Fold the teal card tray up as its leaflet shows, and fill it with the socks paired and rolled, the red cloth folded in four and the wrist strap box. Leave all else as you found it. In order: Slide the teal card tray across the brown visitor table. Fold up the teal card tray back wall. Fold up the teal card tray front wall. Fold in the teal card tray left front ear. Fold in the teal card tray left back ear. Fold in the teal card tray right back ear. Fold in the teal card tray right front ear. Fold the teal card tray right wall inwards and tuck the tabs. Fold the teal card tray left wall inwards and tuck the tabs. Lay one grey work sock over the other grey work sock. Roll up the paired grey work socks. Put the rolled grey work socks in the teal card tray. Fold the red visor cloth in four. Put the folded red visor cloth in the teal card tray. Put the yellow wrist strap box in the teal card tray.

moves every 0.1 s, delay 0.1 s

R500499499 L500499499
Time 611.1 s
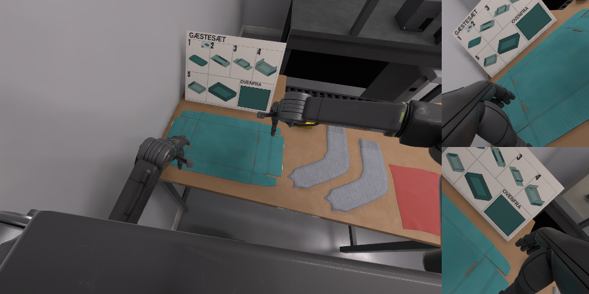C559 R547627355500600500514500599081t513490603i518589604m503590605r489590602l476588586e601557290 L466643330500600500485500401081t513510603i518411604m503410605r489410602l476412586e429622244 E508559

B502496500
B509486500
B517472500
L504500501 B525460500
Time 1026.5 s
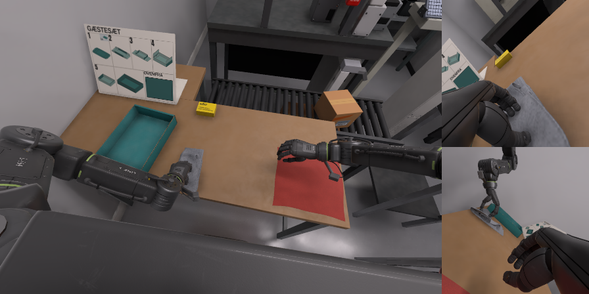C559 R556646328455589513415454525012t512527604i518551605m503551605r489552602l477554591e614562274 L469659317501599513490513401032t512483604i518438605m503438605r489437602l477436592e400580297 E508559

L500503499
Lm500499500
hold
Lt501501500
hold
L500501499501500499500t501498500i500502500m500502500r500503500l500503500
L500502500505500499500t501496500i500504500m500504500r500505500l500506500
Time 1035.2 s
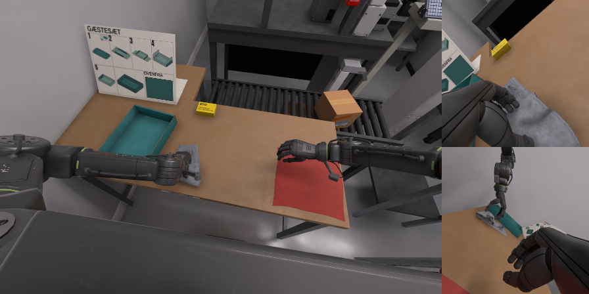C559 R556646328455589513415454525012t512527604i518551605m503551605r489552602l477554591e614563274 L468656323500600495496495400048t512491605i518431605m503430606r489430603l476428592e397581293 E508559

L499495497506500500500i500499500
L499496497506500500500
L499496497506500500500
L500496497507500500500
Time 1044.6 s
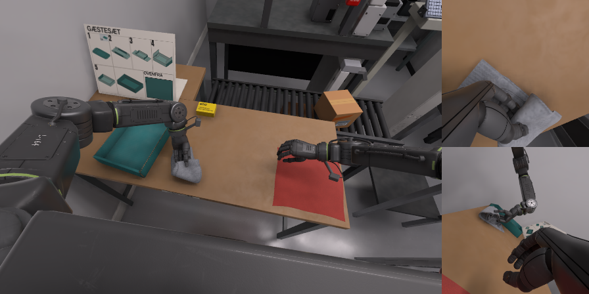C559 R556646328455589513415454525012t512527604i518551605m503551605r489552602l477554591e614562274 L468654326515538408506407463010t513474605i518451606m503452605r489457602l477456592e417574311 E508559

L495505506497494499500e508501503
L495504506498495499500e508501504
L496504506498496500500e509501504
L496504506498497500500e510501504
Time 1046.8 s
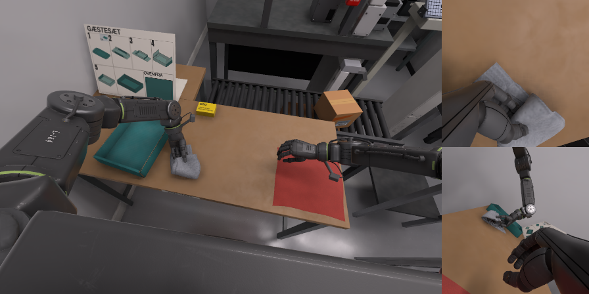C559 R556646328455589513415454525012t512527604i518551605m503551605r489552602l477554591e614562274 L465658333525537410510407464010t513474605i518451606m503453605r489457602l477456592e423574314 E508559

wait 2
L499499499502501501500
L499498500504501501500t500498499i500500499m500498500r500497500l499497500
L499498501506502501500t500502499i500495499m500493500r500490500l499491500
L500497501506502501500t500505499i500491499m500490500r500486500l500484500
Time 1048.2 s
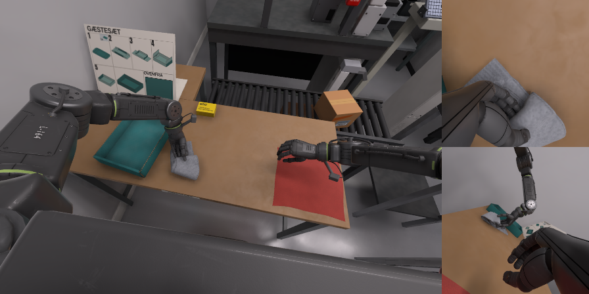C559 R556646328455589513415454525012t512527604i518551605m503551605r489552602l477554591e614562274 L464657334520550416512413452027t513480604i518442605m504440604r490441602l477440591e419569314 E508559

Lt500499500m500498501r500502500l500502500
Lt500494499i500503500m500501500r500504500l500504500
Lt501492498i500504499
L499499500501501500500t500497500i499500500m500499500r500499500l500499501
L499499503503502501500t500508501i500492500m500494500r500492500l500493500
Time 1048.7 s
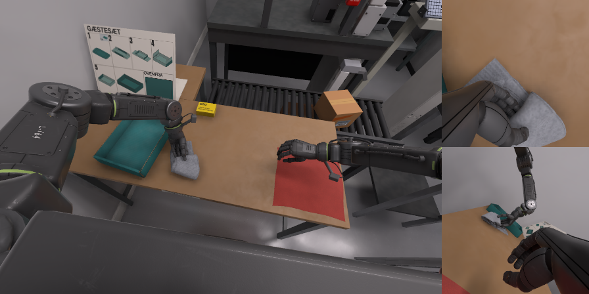C559 R556646328455589513415454525012t512527604i518551605m503551605r489552602l477554591e614562274 L464657335520550416512414451021t513476604i518444605m504440605r490444602l477442592e419569314 E508559

L499498506506503501500t499515501i500488500m500491500r500487500l500488500
L499498509509504501500t500514500i500490500m500491500l500489500
L498497511510505502500i500494500m500492500l500494500
L498497512511506502500t500504500m499493500l500498500e502490504
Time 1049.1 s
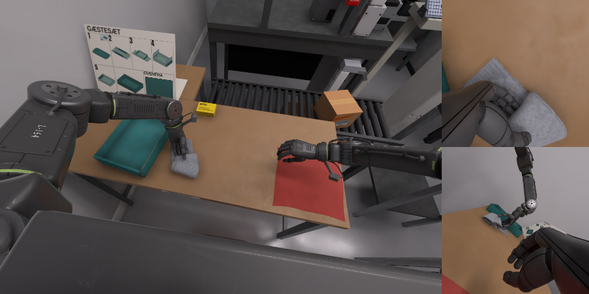C559 R556646328455589513415454525012t512527604i518551605m503551605r489552602l477554591e614562274 L464657336518554418511416447039t512486604i518434605m504436605r490433602l477432592e419568314 E508559

L498496512513506502500m499493500r500498500
L498495511515506502500r500499500
L498491508517506502500m500496501
L499489505518505502500
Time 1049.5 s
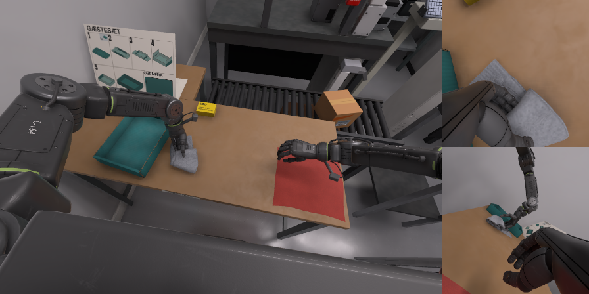C559 R556646328455589513415454525012t512527604i518551605m503551605r489552602l477554591e614562274 L463657340512563423510422438047t513490604i518432605m503430605r490431602l477430592e418564315 E508559

L500486502519505502500m501502500
L500486500519505502500m500504500e484487494
L500485498519504502500
L500487495519503502500m500502500
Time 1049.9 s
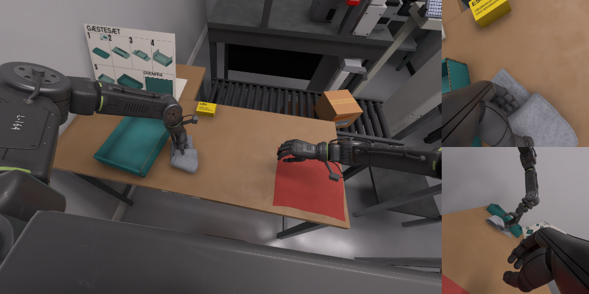C559 R556646328455589513415454525012t512527604i518551605m503551605r489552602l477554591e615562274 L463654342506578438507438422047t512490604i518432605m503429605r490431602l477430592e414558314 E508559

L501488492519502501500e483496491
L502489489520502501500e481503488
L502490487520501501500
L502491486520501501500
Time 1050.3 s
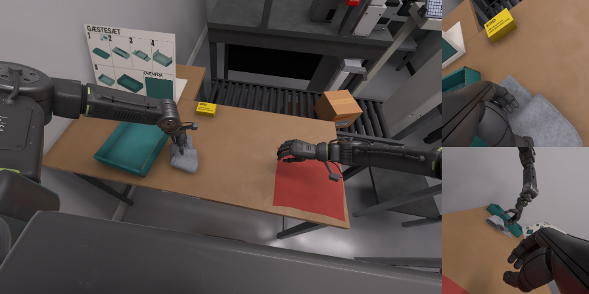C559 R556646328455589513415453525012t512527604i518551605m503551605r489552602l477554591e614562274 L463651341502589455506455411046t512490604i518432605m503431605r490431602l477430592e408556311 E508559

L502492485520500501500
L502492484520500501500
L503493484520500500500
L503493485520500500500
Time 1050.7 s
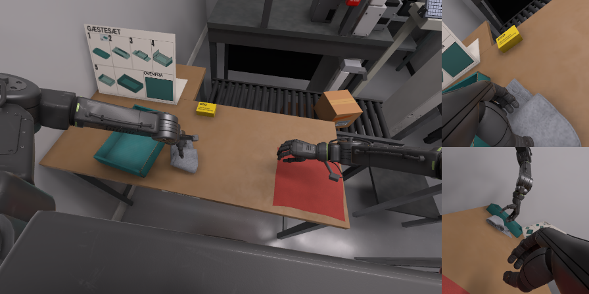C559 R556646328455589513415454525012t512527604i518551605m503551605r489552602l477554591e614563274 L464648338501597474506474404046t512490604i518432605m503431605r490431602l477430592e403558308 E508559

L502494487517500500500
L502495489513500500500
L501496493508500500500
L501498496
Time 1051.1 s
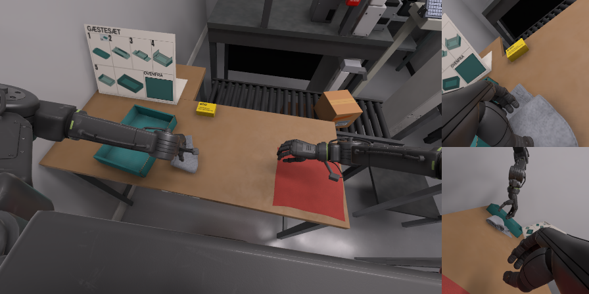C559 R556646328455589513415454525012t512527604i518551605m503551605r489552602l477554591e614563274 L464647335500600493506493400046t512490604i518432605m503431605r490431602l477430592e401562305 E508559

hold
hold
hold
hold
L499501501499500500500t500495500i500505500m500505500r500505500l500503500
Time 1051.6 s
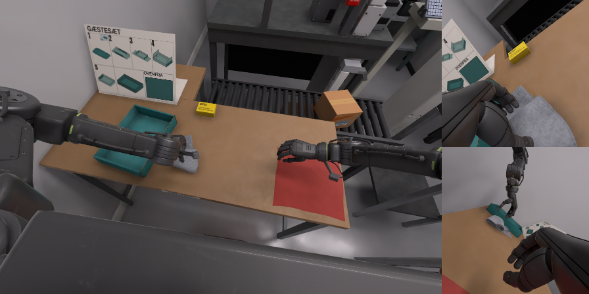C559 R556646328455589513415454525012t512527604i518551605m503551605r489552602l477554591e614563274 L465646334500600496506496400046t512490604i518432605m503431605r490431602l477430592e401562305 E508559

L499503504497500500500
L498506509494501500500t500495500i500505500m500505500r500505500l500503500e506494506
L498509513492501500500t500496500i500504500m500504500r500504500l500503500
L498510515490502500500t501490499i500505500l500504500
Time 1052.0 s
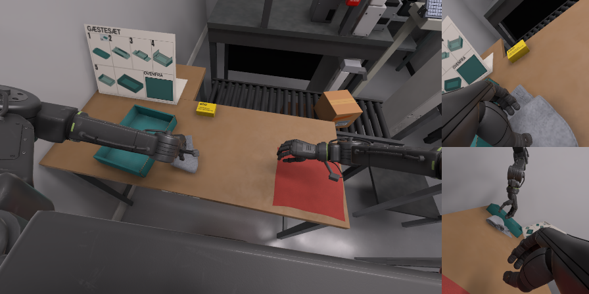C559 R556646328455589513415454525012t512527604i518551605m503551605r489552602l477554591e614563274 L464648335500600493506493400037t513486604i518437605m503436605r490436602l477433592e401562305 E508559

L498511517490501500500t500499500i500501500l500500499
L498511517490502499500t500494499i500504500m500502500l500501500
L498510517490501499500t499503500i500499500m500499500
L497510517490501499500m500499500
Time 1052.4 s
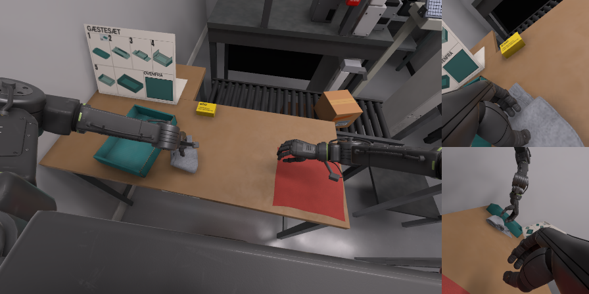C559 R556646328455589513415454525012t512527604i518551605m503551605r489552602l477554591e614562274 L464651340500598482504482402028t513480604i518440605m503439605r490438602l477435592e404560308 E508559

L498510515491501499500t500503501m500499500l500501500
L499511512493501499500
L499511508495501500500
L499511504
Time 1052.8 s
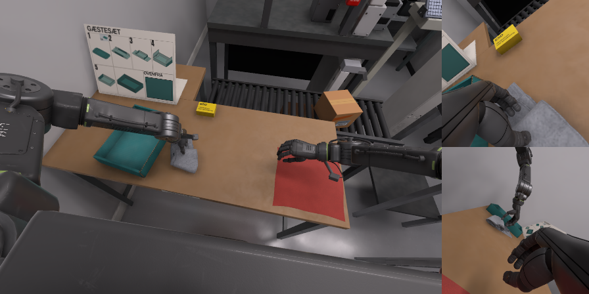C559 R556646328455589513415454525012t512527604i518551605m503551605r489552602l477554591e614562274 L463654344501596473503473404032t512483605i518439605m503438605r490438602l477436592e407560310 E508559

L499510501
L499510500
L499509499
L500508499
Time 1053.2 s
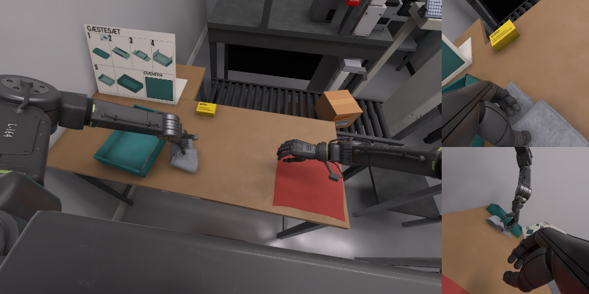C559 R556646328455589513415454525012t512527604i518551605m503551605r489552602l477554591e614562274 L463658345500596471502471404032t513483605i518439605m503438605r490438602l477436592e409562310 E508559

L500506499
hold
hold
hold
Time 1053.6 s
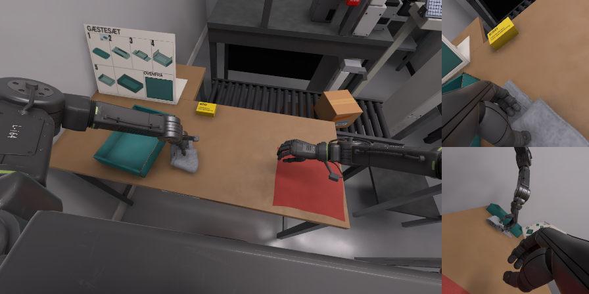C559 R556646328455589513415454525012t512527604i518551605m503551605r489552602l477554591e614562274 L463660345500596471502471404032t513483605i518439605m503438605r490438602l477436592e409563311 E508559

hold
L500501498498500499500t500493500i500505500m500506500r500506500l500505500
L500501497496500499500t500488500i500511500m500511500r500511500l500510500e505497504
L500501496494500499500t500487500i500511500m500512500r500512500l500511500
L500501496494500500500t501494499i500502500m500501500r500505500l500506500
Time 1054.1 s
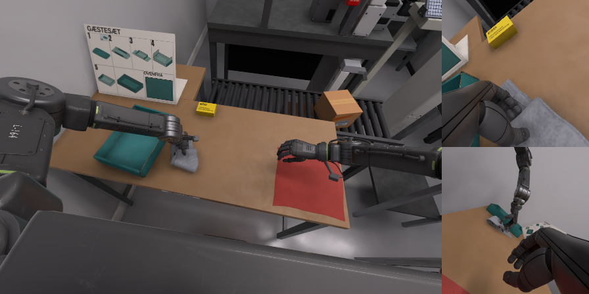C559 R556646328455589513415454525012t512527604i518551605m503551605r489552602l477554591e614562274 L463660345501595469502469405018t512476605i518445605m503445605r490445602l477443592e410563311 E508559

L500501495494500500500t502479492i500510497m500505498r500505500l500507500
L500501495494500500500t505466482i499518493m500510496r500505500l500506500
L499501496492500500500t505464478i499521491m501513495
L499501496491500500500i499519491
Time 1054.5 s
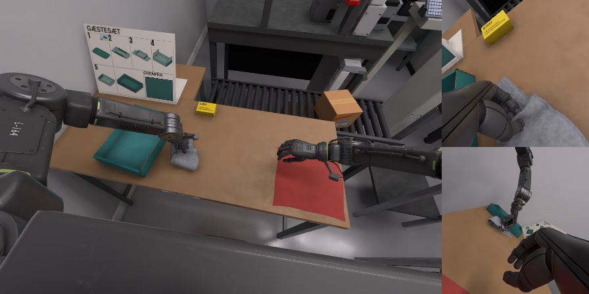C559 R556646328455589513415454525012t512527604i518551605m503551605r489552602l477554591e614562274 L463660344501593463502463407001t513464602i517450605m503450605r489452603l477451592e411562312 E508559

L500501496489500500500t505472482
L500501497488500500500t504475485i500517492m500509496l500501500
Lt503478489i500516494m499508497r500502499
L500500498t502482491i499514495m499507497l500501500
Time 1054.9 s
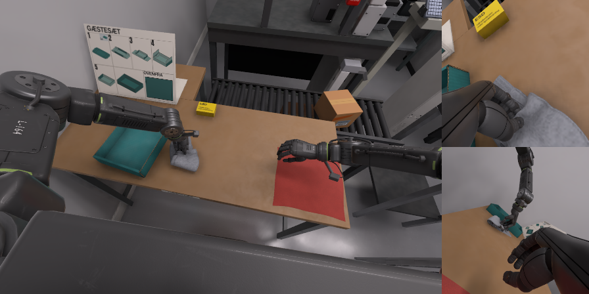C559 R556646328455589513415454525012t512527604i518551605m503551605r489552602l477554591e615562274 L463660342501588453502453412000t514463602i518450605m504450605r489454603l477453592e412562313 E508559

Lt501485493i498512495m500507497l500501500
Lt501488495i499511496m501506498r500502500l500502500
Lt501492497i500508497m501505498
Lt501494498i500507498m500504499
Lt500496499i500506499m500503499
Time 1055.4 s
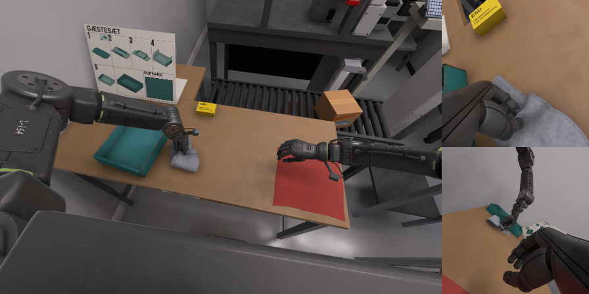C559 R556646328455589513415454525012t512527604i518551605m503551605r489552602l477554591e615562274 L463660342501587450502450413001t513464603i517450605m503451605r489455602l477455592e413562313 E508559

Lt500496499i500505499
L500499499499500500500t500497499
L500498498497500500500t500498499i500503498r500501500
L499496498494500500500t500499500i500503499m500502500
L499493498492500500500t500499500i500502499
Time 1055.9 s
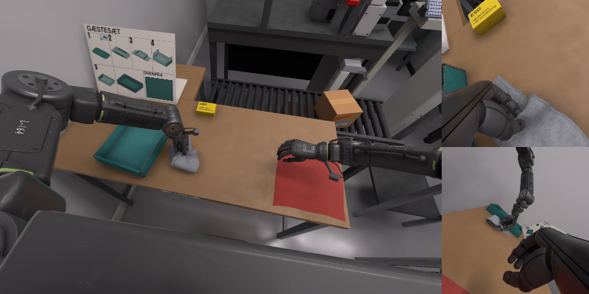C559 R556646328455589513415454525012t512527604i518551605m503551605r489552602l477554591e615562274 L463660342501586449502449414001t513466603i517451605m503451605r489456602l477455592e413562313 E508559

L499492497490500500500t500499500m500501500
L500491495489500499500t500499500i500501500
L500492492489500499500
L500493490490500499500t500499500
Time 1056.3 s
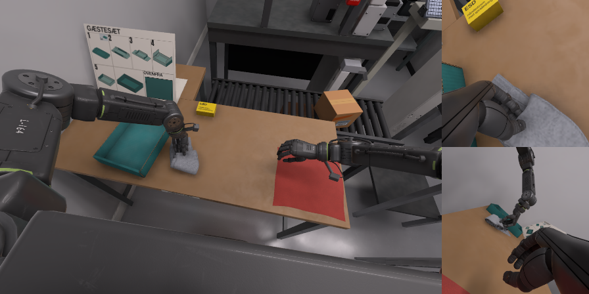C559 R556646328455589513415454525012t512527604i518551605m503551605r489552602l477554591e615562274 L463658341501581441502441419002t513467604i518452605m503452606r489457602l477455592e414561314 E508559

L500495488491500500500r500501500l500501500
L500496487491500500500
L500497487491500500500e503500501
L500498486492500500500e503501501
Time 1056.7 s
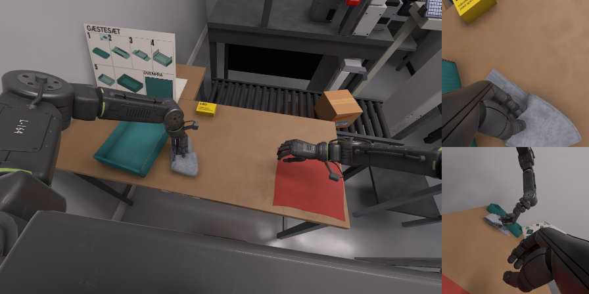C559 R556646328455589513415454525012t512527604i518551605m503551605r489552602l477554591e615562274 L463656338501575433502433425002t513467604i518452605m503452606r489457602l477456592e414562313 E508559

L500500486492500500500t500499500e502502500
L500501486492500500500e504505501
L500502486492500499500e504506501
L500503487492500500500
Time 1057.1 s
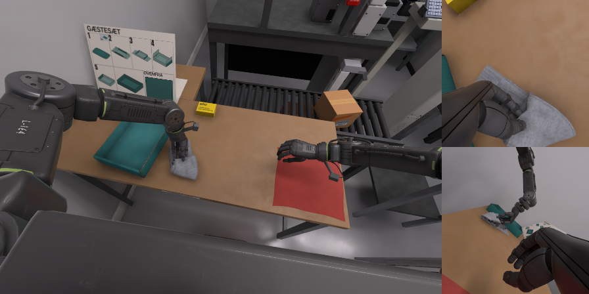C559 R556646328455589513415454525012t512527604i518551605m503551605r489552602l477554591e614562274 L463656333502568427502427432002t513467605i518452605m503452605r489458602l477456592e414562314 E508559

L500503488494500499500
L500503490495500500500
L500502492r500501500
L500501495498500500500
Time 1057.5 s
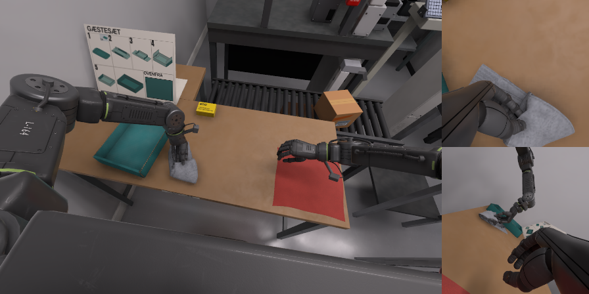C559 R556646328455589513415454525012t512527604i518551605m503551605r489552602l477554591e614563274 L463657330502563423502423437002t513467605i518452605m503452605r489458602l477456592e415564313 E508559

hold
hold
hold
Rt501500500i500501500
Rt515506499i500509502m500506502r500501500
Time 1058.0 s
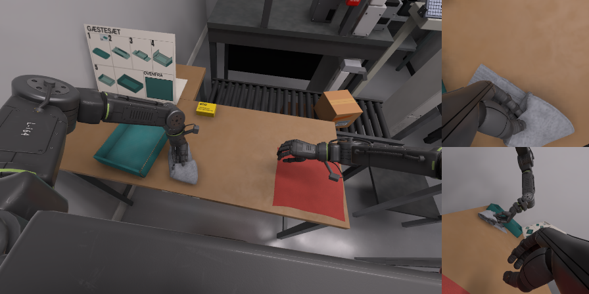C559 R556646328455589513415454525012t512527604i518551605m503551605r489552602l477554591e614563274 L464658329502562421502421438002t513467605i518452605m503452605r489459602l477456592e415564313 E508559

Rt533520492i502536498m500523505r500511503l499504501
Rt540534479i504555487m500556496r498537500l495517499
Rt529544467i504554477m500565483r497558488l491534492 Lm500501500
Rt507544463i503536478m501550479r497553480l491539484
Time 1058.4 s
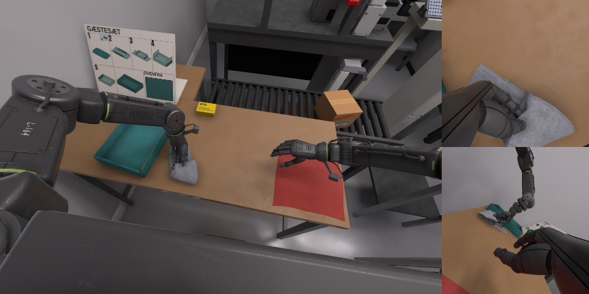C559 R556646328455589513415454525029t550549593i520594601m503589609r488575605l474564592e614563274 L464658329502562421502421438002t513467605i518452605m503452605r489459602l477456592e415564313 E508559

Rt492531473i501516487m501526482r498532482l494531482 Li500501500
Rt489515489i501506494m500510490l498517487
Rt493504499i500503497m500505495r500506494l500508493 Ll500501500
R497500500t497501501r500505495l500503497
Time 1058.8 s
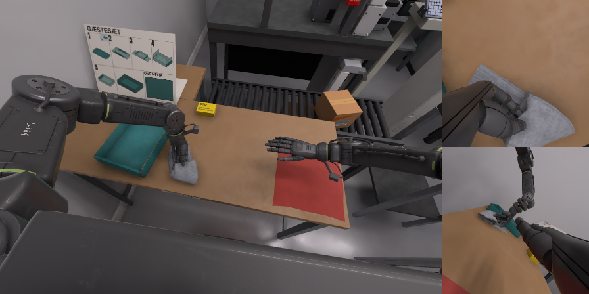C559 R556646328455589513415454525024t549586562i522619583m504627587r485618586l466601574e614563274 L464658329502562421502421438002t513467605i518452606m503453606r489459602l477456592e415564313 E508559

R489503503500499498500t498501501
R478506508499499497500l500501498e489509512 Li500501500
R462512514499498495500m500500499l500502498
R449516520498498493500m500501499l500502498
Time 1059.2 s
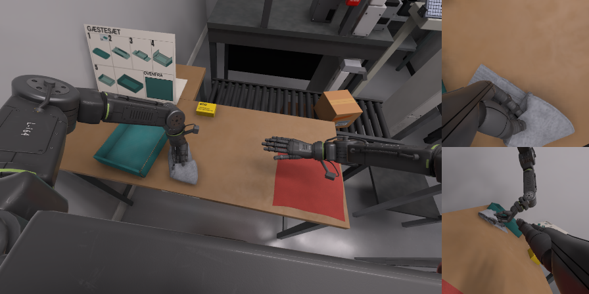C559 R553647329457589512414455525025t547587563i522621581m504629586r485622581l467602573e613563276 L464657329502562421502421438002t513467605i518452606m503453606r489459602l477457592e415564314 E508559

R440518523498497491500m500500499l500501498
R436519525499497491500l500501498
R434519525499497491500m500499501
R434520525499497491500l499501498
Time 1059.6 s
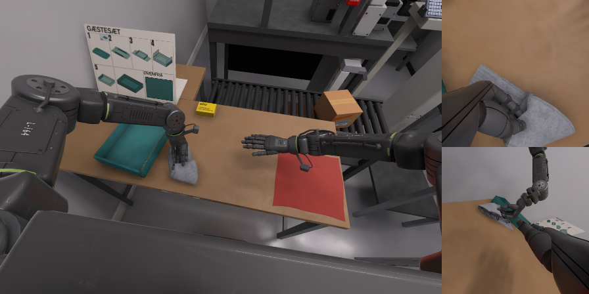C559 R536653336464593508410463523025t547587563i522621581m504629585r485622581l467602573e603567285 L464657329502562421502421438002t513467605i518452606m503453606r489459602l477457592e415564313 E508559

R434519525499497491500
R435519524499497491500
R438517520499497491500
R441515516499497492500l500502498e437515517
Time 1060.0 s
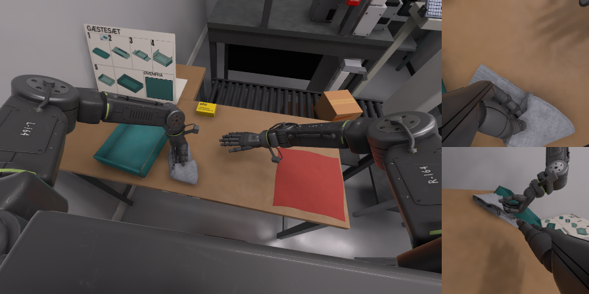C559 R517660344472596505406472520025t547587563i522621581m504629586r485622581l466602574e585571297 L464657329502562421502421438002t513467605i518452606m503453606r489459602l477457592e415564313 E508559

R446513511500498494500e445517509
R451511507500498495500e452519504
R454510505500498495500l500501498e455519499
R457509503500498496500e456519498
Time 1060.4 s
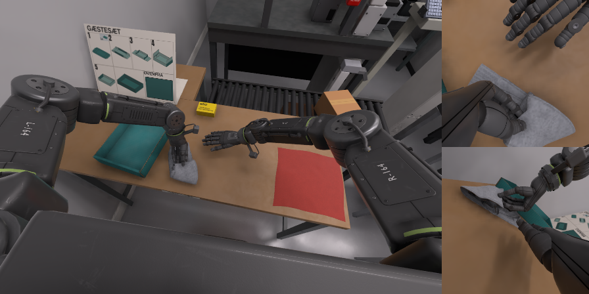C559 R501664347479598503404479518025t547587563i522621581m504629586r485622581l466603572e567575301 L464657329502562421501421438002t513467605i518452606m503453606r489459602l477457592e416564313 E508559

R464507502500499496500e461516497
R472506501l500501499 L500499499
R483503500
hold
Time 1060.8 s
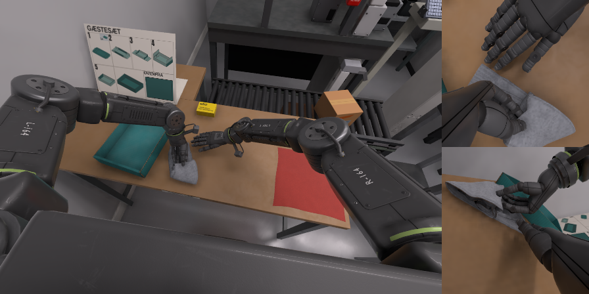C559 R490667348483598502403483517025t547587563i522621581m504629586r485622581l467603573e556580300 L464657329502562421501421438002t513467605i518452606m503453606r489459602l477457592e416564313 E508559

Rl500501498
hold
hold
Rl500501499
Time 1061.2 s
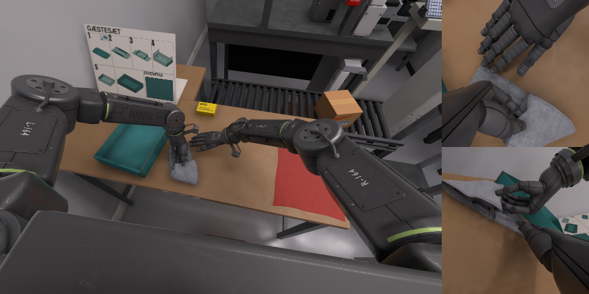C559 R488667349483598503403483517025t547587563i522621581m504629586r485622581l467602573e553581300 L464657329502562421501421438002t513467605i518452606m503453606r489459602l477457592e416564313 E508559

hold
R502499498
R503499497l499501498
hold
hold
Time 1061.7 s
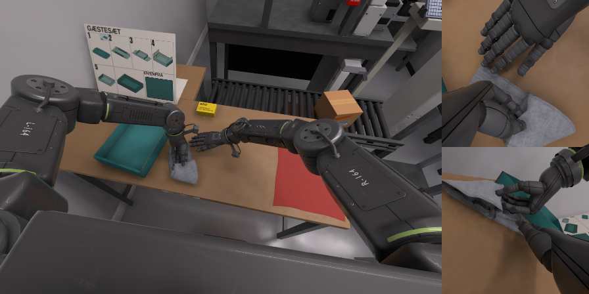C559 R489667349483598503403483517025t547587563i522621581m504629586r485622581l467604571e554581300 L464657329502562421501421438002t513467605i518452606m503453606r489459602l477457592e416564313 E508559

R501499498500499500500l500501499
hold
hold
R501499499l500501498
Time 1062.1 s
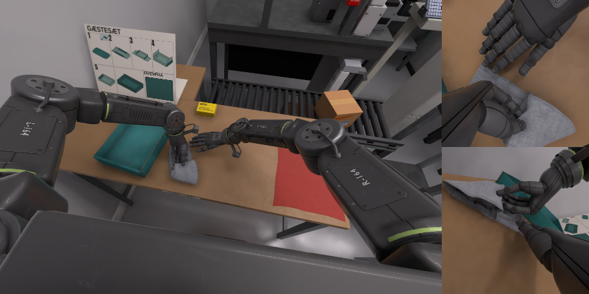C559 R489667348483599503403483516025t547587563i522621581m504629586r485622581l466603572e554581300 L464657329502562421501421438002t513467605i518452606m503453606r489459602l477457592e416564313 E508559

R499500499
R495501499
R489504498l500501499
R483507498e479515491
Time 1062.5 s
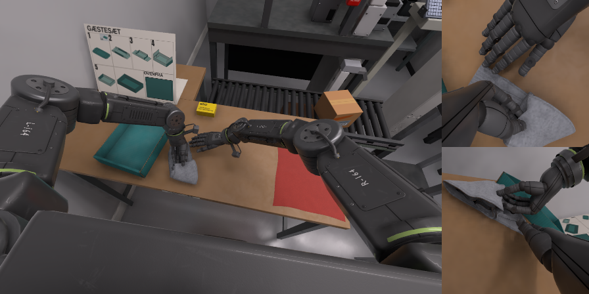C559 R488667348483599503403483516025t547587563i522621581m504629586r485622581l467603572e553581300 L464657329502562421501421438002t513467605i518452606m503453606r489459602l477457592e415564313 E508559

R482510497e475519488
R486510498l499501498e476519487
R491509498e479516488
R495507498
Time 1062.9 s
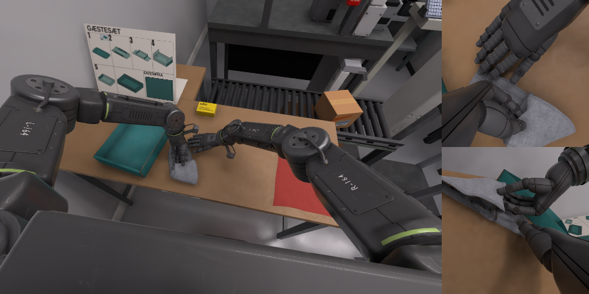C559 R484670348483599502403483516025t547587563i522621581m504629586r485622581l467604571e547585297 L464657329502562421501421438002t513467605i518452606m503453606r489459602l477457592e416564313 E508559

R498505498l500501499
Rl500501499
hold
Rl500501498
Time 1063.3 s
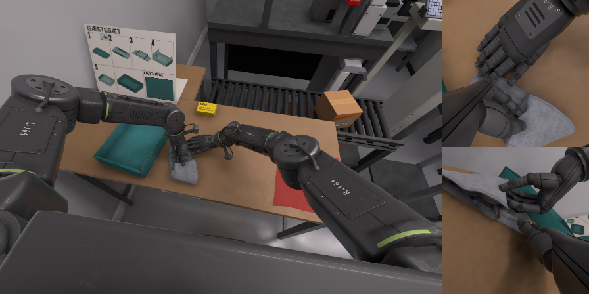C559 R482672348483598502403483516025t547587563i522621581m504629585r485622581l466603572e543588295 L464657329502562421501421438002t513467605i518452606m503453606r489459602l477457592e416564313 E508559

hold
hold
Rm500499501l500501499 L500499498
Rl500501499 L500498496
L500496494
